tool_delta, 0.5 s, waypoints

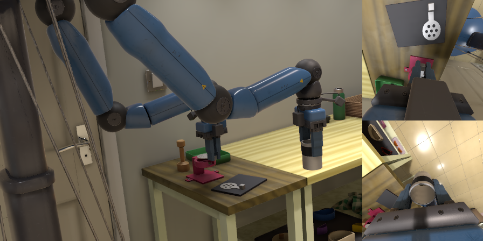R 334 404 1309, 0 100 0, 23 0 -97, 54. L 63 461 1528, 0 100 0, -84 0 -54, 14. Base. Camera 553, -2 21 98, 99 10 0

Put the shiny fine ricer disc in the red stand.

R500500499500500500490 L500501516500500500486 B500500500
